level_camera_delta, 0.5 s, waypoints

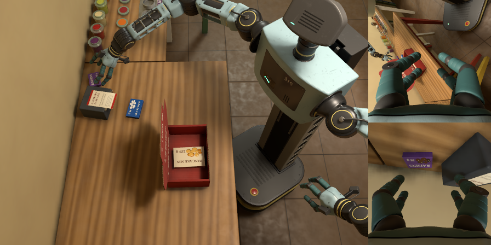R -409 1228 891, -65 73 -20, 28 -1 -96, 94, tips 18 -56 131, 19 55 131, -19 55 131, -19 -55 131. L 386 1122 327, -38 71 60, 37 71 -60, 32, tips 18 24 131, 19 -24 131, -19 -24 131, -19 25 131. Base. Camera 2184, -2 89 46, 100 3 0

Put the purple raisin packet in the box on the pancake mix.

R446515517501501502499t500502500i500500500m500499500r500500500 L500500500500500500501t500499500i500500500m500500500r500500500 B500500500
